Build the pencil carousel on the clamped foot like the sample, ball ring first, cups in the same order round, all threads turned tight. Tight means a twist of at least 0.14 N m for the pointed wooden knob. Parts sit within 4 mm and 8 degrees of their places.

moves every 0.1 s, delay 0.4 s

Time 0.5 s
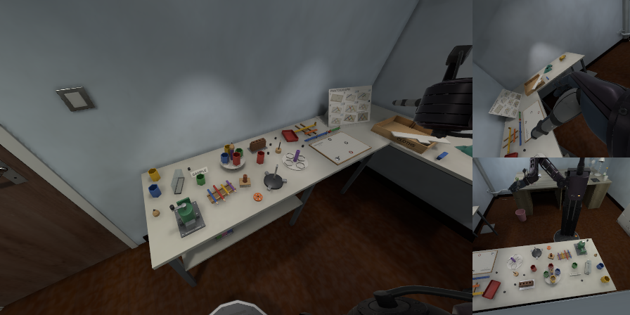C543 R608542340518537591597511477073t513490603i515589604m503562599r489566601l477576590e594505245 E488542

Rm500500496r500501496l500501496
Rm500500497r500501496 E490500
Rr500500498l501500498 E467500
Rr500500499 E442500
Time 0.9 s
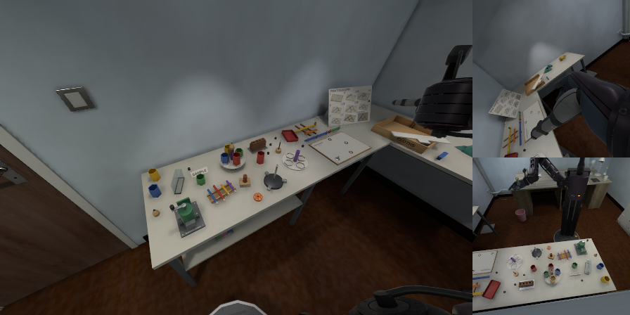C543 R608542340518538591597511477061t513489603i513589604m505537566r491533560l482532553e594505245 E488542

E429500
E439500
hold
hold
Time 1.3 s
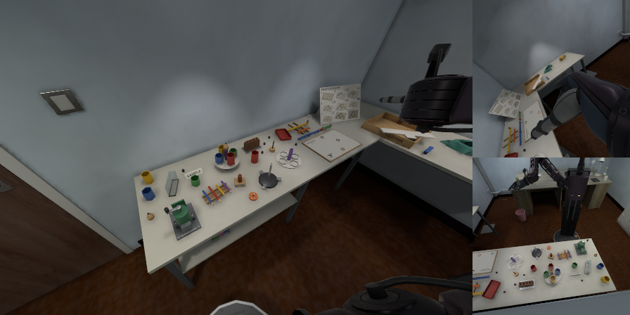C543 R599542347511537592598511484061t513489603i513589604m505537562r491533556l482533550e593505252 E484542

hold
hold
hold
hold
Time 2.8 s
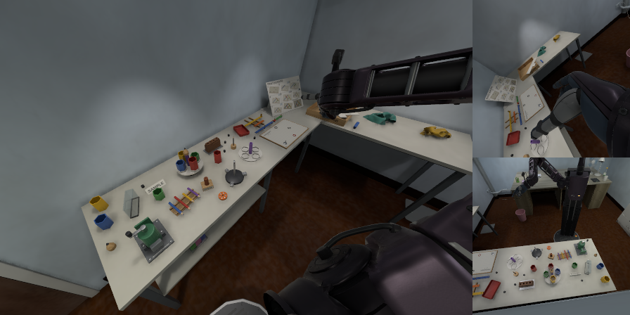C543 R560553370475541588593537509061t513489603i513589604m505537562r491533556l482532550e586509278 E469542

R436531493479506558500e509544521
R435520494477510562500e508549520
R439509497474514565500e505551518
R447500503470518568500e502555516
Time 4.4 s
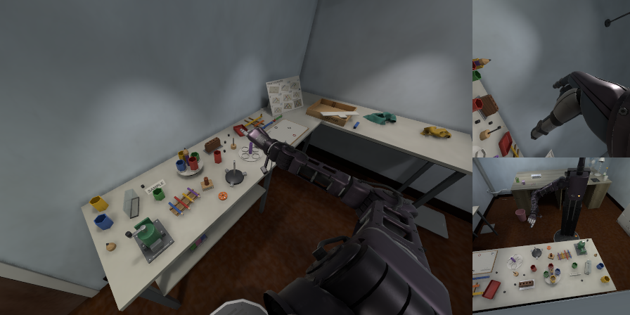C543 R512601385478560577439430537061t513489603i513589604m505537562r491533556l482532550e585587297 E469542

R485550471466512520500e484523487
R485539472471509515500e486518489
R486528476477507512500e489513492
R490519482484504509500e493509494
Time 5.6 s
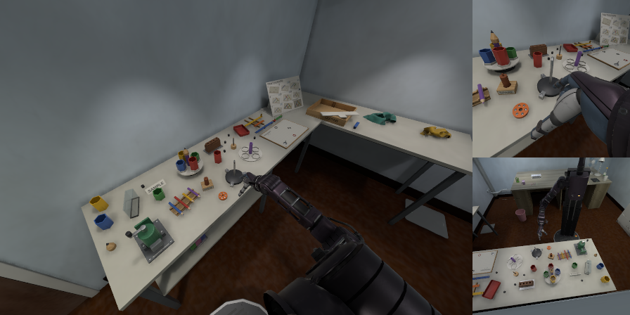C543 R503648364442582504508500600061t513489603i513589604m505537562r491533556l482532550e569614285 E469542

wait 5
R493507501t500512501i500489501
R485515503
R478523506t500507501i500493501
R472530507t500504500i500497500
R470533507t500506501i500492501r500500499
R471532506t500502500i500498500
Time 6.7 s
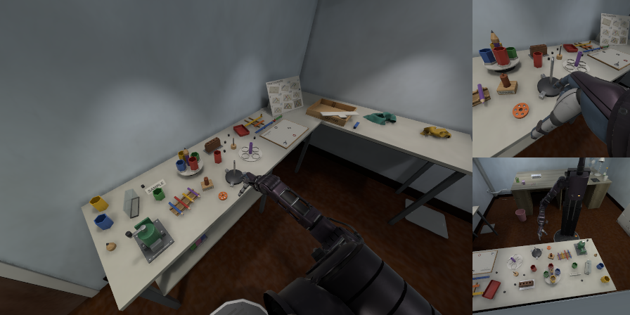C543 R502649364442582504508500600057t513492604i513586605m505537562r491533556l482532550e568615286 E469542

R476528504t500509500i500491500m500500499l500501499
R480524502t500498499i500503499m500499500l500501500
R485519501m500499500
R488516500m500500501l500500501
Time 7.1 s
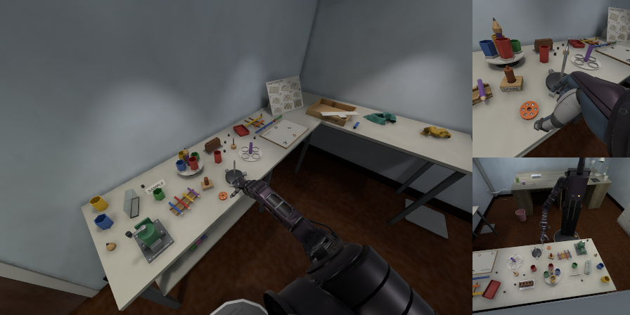C543 R492661367442582504507500600042t513502605i513576606m505537562r491533556l482532550e555620287 E469542

R493509500t500498500
hold
R499499499500500501500
hold
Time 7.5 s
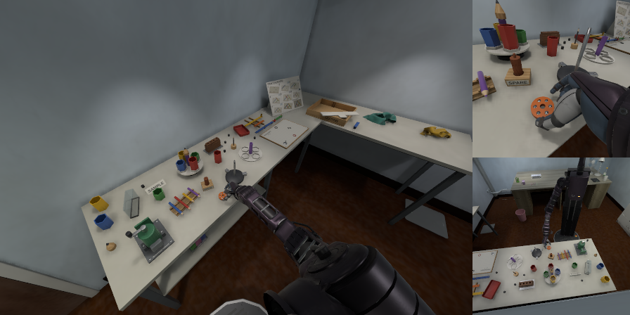C543 R483672368442582504507500600039t513504604i513574605m505536562r491533555l482533550e545623289 E469542

hold
R500501499t500506500i500492500
R500501499501500499500t500512500i500487500
Rt500512500i500492500
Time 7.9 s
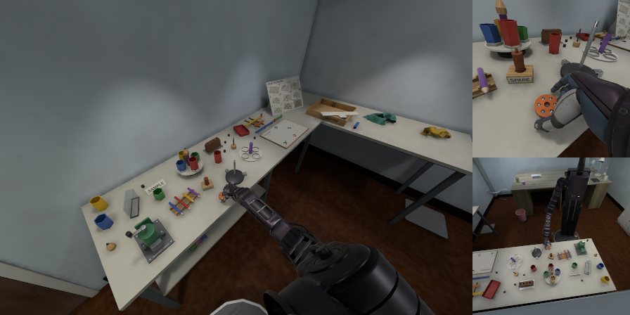C543 R481674369442581504507500600042t513502604i513576605m505537563r491533555l482533550e542623289 E469542

Ri500495500
Rt500498500
Rt500501500i500492500m500500498l500500499
Rt501507499i501488499m500500497r500500497l500500498
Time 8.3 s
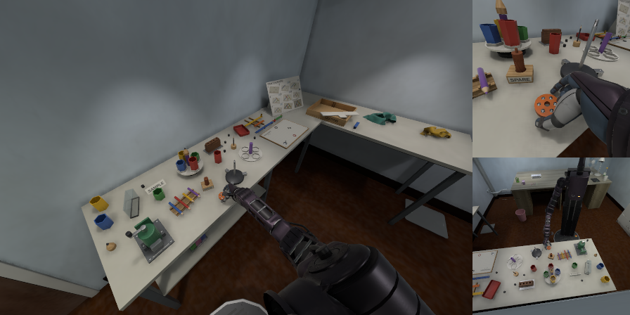C543 R481675369442581504507500600034t513507605i513570605m505537563r491533555l482533550e542623289 E469542

Rt501511499i501489499l501500498
Rt500514498i501488498m500500497l501500498
R500498499t500514498m500500497r500500498l501501498
R500488498r500500498
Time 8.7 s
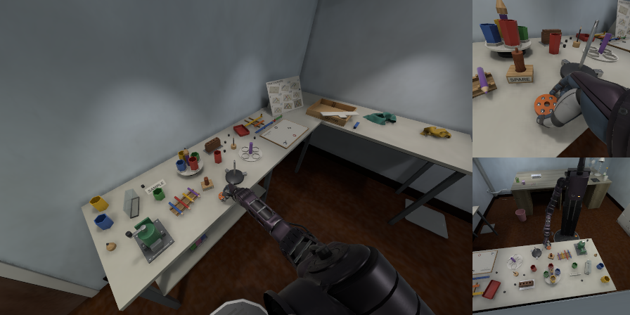C543 R481675369442582505507499600030t513509605i513566605m505537563r491533555l482533550e542623289 E469542

R501475495i501487498m500500497r500500498l500500498
R504462488
R508454480t501513499m500500497r500500498l500500498
R510450475
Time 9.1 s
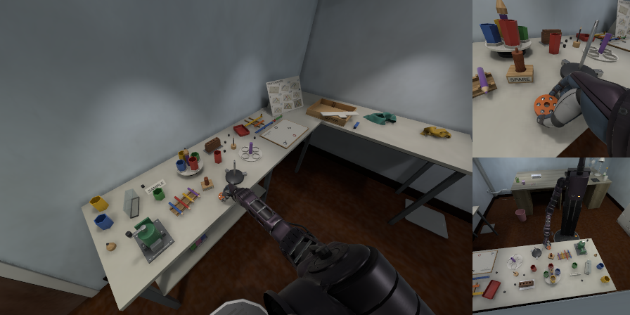C543 R481674368442582505507500600028t513510604i513564605m505537559r492533552l482533548e542623289 E469542

R510452475e527495492
R508461479m500501498r500501499l500501498
R505473484
R502486492
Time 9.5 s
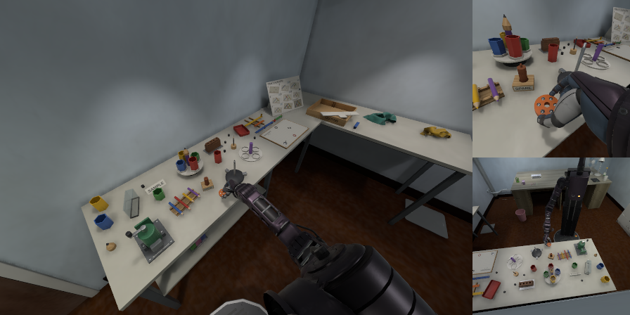C543 R483660364442582505508499600028t512510604i512565605m505537555r492533550l482534546e549623285 E469542

hold
Rr500501499
hold
hold
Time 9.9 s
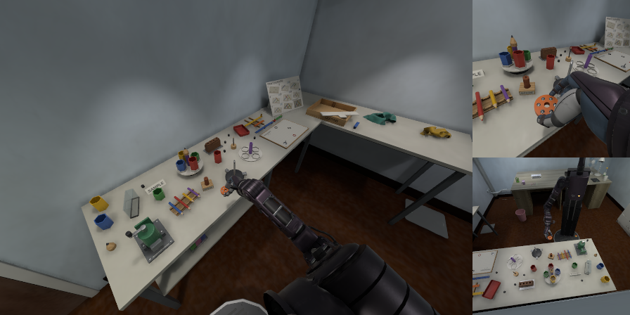C543 R487644356442582505508499600028t512510605i512564605m505538553r492534548l482535543e557622282 E469542

R499499499 B504495505
B512486513
R500501501499500501500 B521476521
Rr500501499 B528467528
B534460535
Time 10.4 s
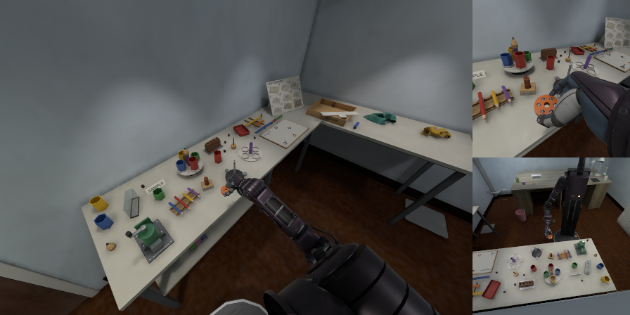C543 R487643355442582505507499600028t512510605i512564605m505538553r492535548l482535543e558622282 E469542

B539456540
B542454542
R498500501 B541454542
B540455541
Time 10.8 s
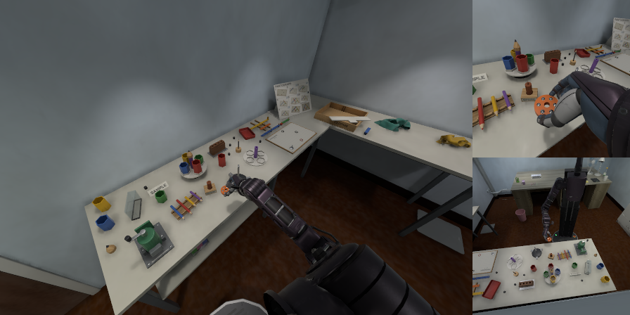C542 R487643355442581504508500600028t512510605i512564605m505538553r492535547l482535543e559622283 E469542

B536459538
B531465532
B524472525
B516481517
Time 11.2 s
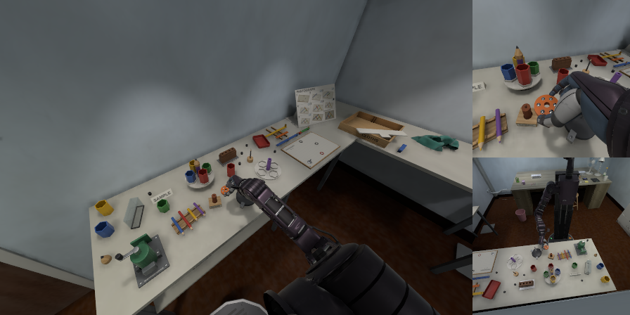C543 R487643355442581504507500600028t512510605i512564605m505538553r492536547l482535543e558622282 E469542

B507491508
hold
hold
hold
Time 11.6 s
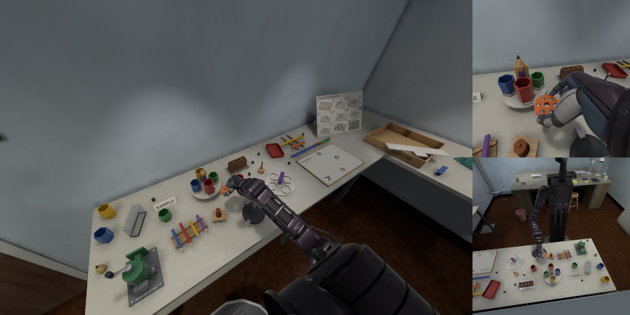C543 R487643354442581504507500600028t512510605i512564605m505538553r492536547l482535543e558622283 E469542

hold
R509497497
R519493492
R532489486500501500500
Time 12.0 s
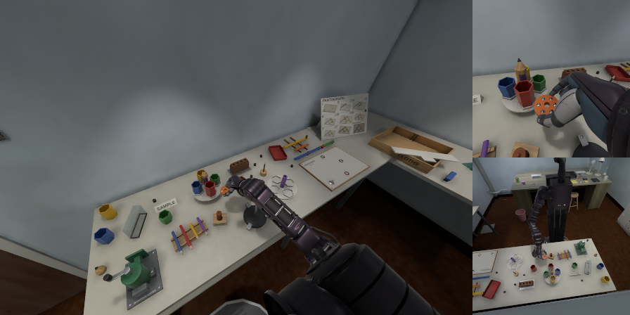C543 R487643355442581504507500600028t512510605i512564605m505538553r492536547l482535543e558622282 E469542

R540486483
R544485481500501500500
R545484481
R545484481500501500500
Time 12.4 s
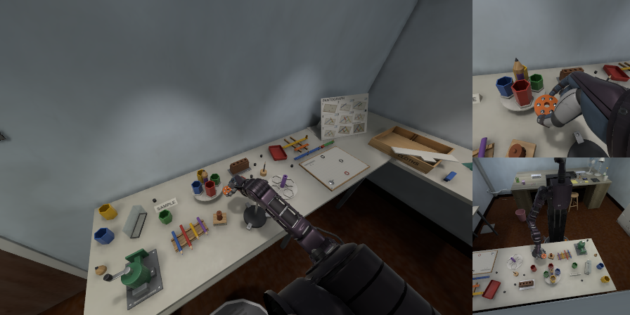C543 R491642353442581504508500600028t512510605i512564605m505538553r492536547l482535543e562620280 E469542

R545485481
R543490482500501500500t500513498i502487498
R540497484
R526508489500501499500
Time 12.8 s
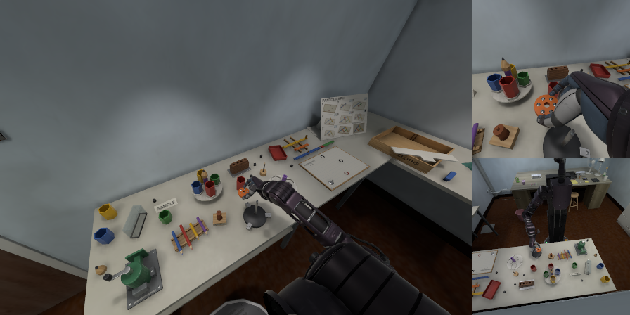C543 R509636346441581505509500600028t512510605i512564605m505538553r492536547l482535543e579613272 E469542

R511515495
R501512499
R499506500
R499501500
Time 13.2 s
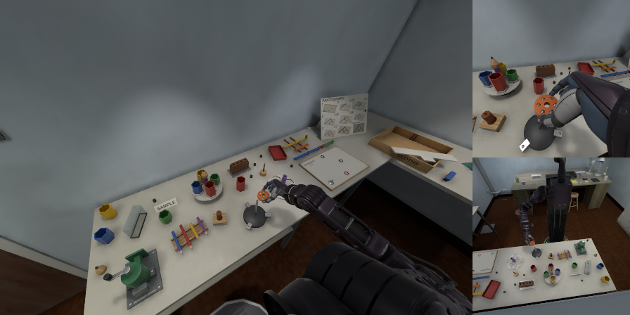C543 R528631339441581506510500599028t512510604i513564605m505538553r492536547l482535543e592601259 E469542

hold
hold
hold
hold
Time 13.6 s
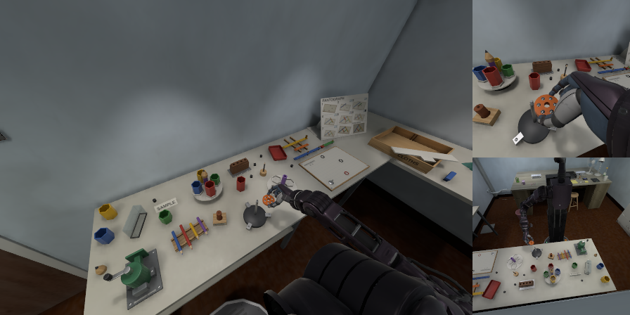C543 R531636337442581506511500599028t512510604i513564605m505538553r492536547l482535543e592602255 E469542

hold
hold
R498500500
hold
Rt502513499
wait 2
R492501503
R484502506
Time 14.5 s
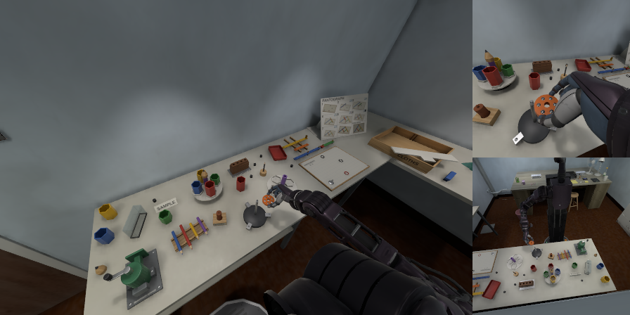C543 R531636338442581506511500599028t512510604i513564605m505538553r492536547l482535543e592602256 E469542

R479502509
R478503509
R482505506
R488506503
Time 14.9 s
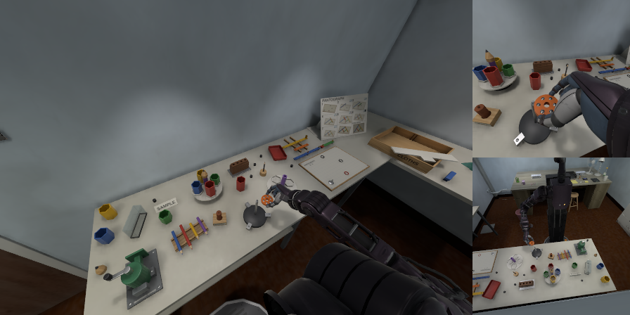C543 R529636338442581506511500599028t513510605i513564605m505538553r492536547l482535543e591602257 E469542

R494504501
hold
hold
hold
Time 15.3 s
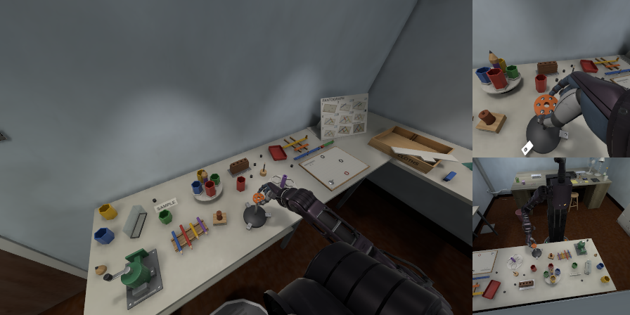C543 R521638341442581506511500599028t513510605i513564605m505538553r492536547l482535543e586608262 E469542

hold
R500501499
R501503499
R501504499
R500504500
R499505500
R498505500
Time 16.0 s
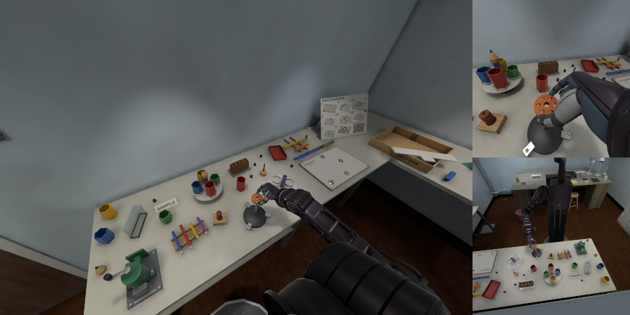C543 R520639341442581506511500599028t513510605i513564605m505538553r492536547l482535543e585609262 E469542

R499504500
R499504500
R499505499
R499505500
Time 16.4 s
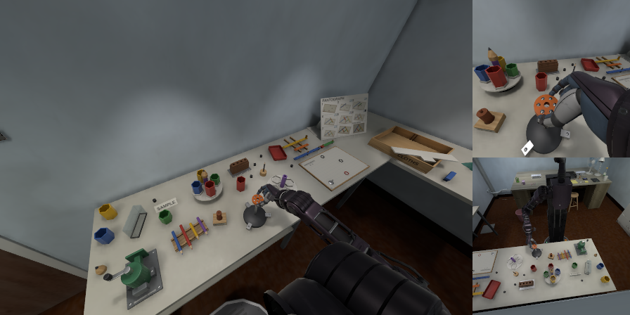C543 R521641341442581506511500599028t513510605i513564605m505538553r492536547l482535543e585610261 E469542

R499503500
R499501500
hold
hold
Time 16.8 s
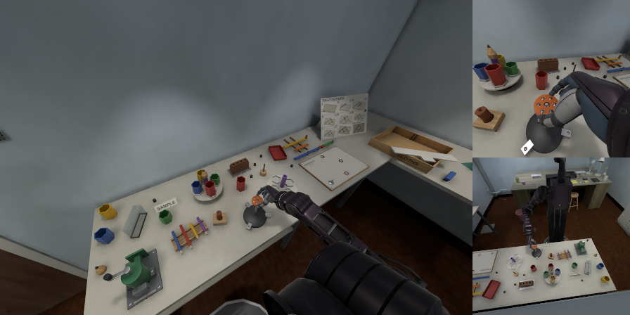C543 R521643341442581506511500599028t513510605i513564605m505538553r492536547l482535543e584610261 E469542

R499511499
R499524499
R499535500
R499541500
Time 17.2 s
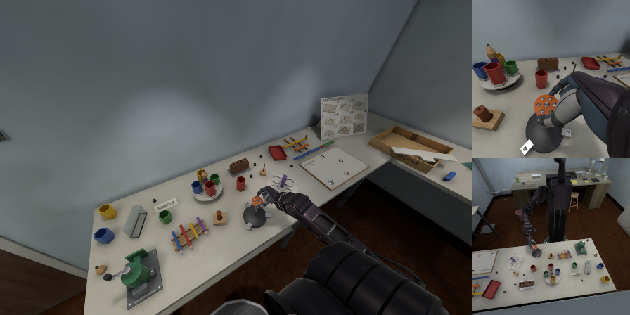C543 R521644341442581506511500599028t513510605i513564605m505538553r492536547l482535543e584611261 E469542

R499540500
R499534500
R500523499
R500513499
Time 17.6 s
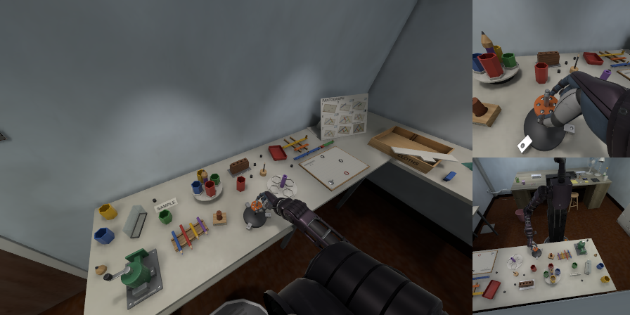C543 R521655341442581506511500599028t513510605i513564605m505538553r492536547l482535543e582613259 E469542

R499505500
hold
hold
hold
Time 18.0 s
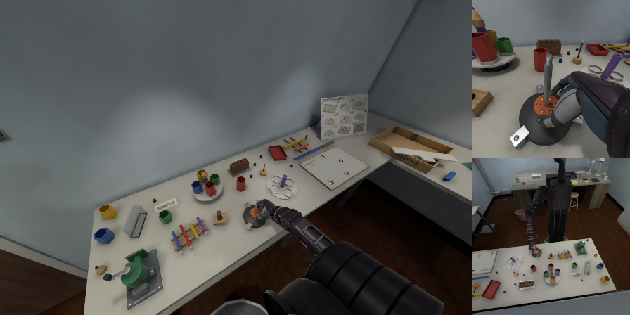C543 R521668341442581506511500599028t513510605i513564605m505538553r492536547l482535543e578616259 E469542

R499500499500501500500t501507499i500494499
Rt499500500i500499500
Rt500498500i500502500
R501498500t500496500i500504500
R506490499500501500500t500492500i500511500m500499502r500500501l500500501e509493499
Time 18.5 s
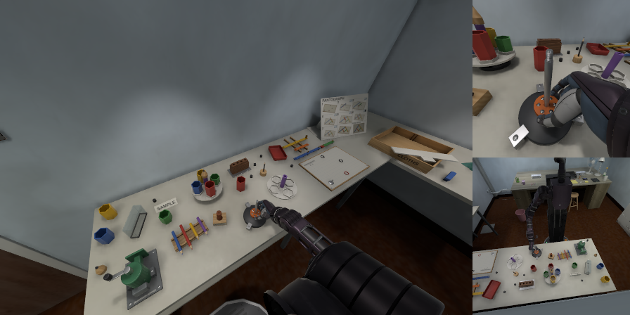C543 R521669341442581507511500599028t513510605i513564605m505538553r492536547l482535543e577617259 E469542

R514481499500504500500m500499506r500497503l501498502e513490494
R523471501500507500500t500497500i500506500m500499507r500498505l500498504
R532466505500509500500m500499506r500499503l500499503
R538472514500511500500m500500504r500500502l500500502
